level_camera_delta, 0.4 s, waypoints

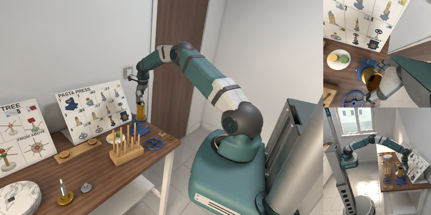R -90 484 952, 19 80 -57, -25 60 76, 75, tips 15 2 125, 24 92 125, 6 92 125. Base. Camera 1528, 4 45 89, 100 -8 0

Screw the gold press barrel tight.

R498500498500398500499t500500500i500500500m500501500 B500500500
